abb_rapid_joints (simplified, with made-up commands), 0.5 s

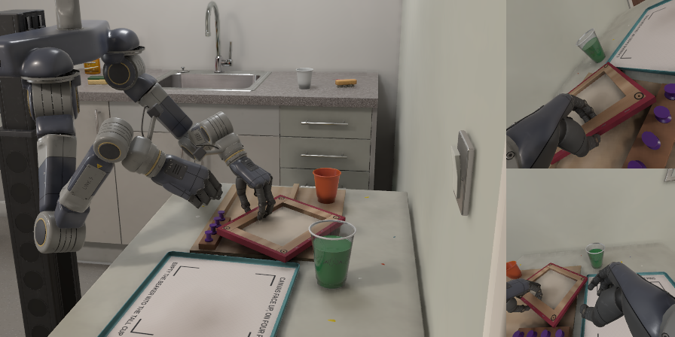R joints 65 32 -29 111 59 -94 27, 464 -301 180, 19 64 -74, 96 -29 0, 17, tips 15 24 124, 15 69 125, 6 43 75, -10 40 66, -22 39 60. L joints 5 45 -59 88 17 -75 32, 520 -73 48, 8 -1 -100, -89 45 -7, 26, tips 15 -28 124, 24 -69 125, 6 -69 125, -10 -40 60, -21 -40 55. Torso joints 533. Base. Camera 806 -1499 646, -19 93 -31, 98 19 -2
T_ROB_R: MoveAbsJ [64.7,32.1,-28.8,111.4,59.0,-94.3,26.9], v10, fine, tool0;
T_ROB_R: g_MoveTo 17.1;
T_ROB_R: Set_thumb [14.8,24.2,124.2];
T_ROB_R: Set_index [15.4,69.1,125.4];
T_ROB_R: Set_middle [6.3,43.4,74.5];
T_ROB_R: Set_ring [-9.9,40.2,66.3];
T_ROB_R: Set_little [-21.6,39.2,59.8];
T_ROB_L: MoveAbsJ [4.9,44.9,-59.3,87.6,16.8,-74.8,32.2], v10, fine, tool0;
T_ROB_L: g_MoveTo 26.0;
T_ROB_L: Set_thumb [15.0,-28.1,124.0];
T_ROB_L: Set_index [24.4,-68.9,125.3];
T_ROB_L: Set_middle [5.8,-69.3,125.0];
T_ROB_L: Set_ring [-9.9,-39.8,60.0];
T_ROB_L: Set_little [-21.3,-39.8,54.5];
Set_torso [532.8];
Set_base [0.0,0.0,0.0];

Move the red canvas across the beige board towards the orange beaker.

T_ROB_R: MoveAbsJ [64.7,32.1,-28.7,111.5,59.0,-94.4,26.8], v10, fine, tool0;
T_ROB_R: Set_thumb [15.0,24.2,124.2];
T_ROB_R: Set_index [15.1,68.8,125.4];
T_ROB_R: Set_middle [6.2,43.4,75.1];
T_ROB_R: Set_ring [-10.0,41.0,65.9];
T_ROB_R: Set_little [-21.4,39.3,59.7];
T_ROB_L: MoveAbsJ [9.8,39.0,-60.7,101.9,8.9,-79.0,36.1], v150, fine, tool0;
T_ROB_L: g_MoveTo 11.0;
T_ROB_L: Set_thumb [19.0,-60.8,109.5];
T_ROB_L: Set_index [21.8,-49.2,119.2];
T_ROB_L: Set_middle [5.2,-50.7,117.1];
T_ROB_L: Set_ring [-9.9,-40.8,57.0];
T_ROB_L: Set_little [-21.6,-41.6,50.8];
Set_base [-0.1,-0.1,0.0];
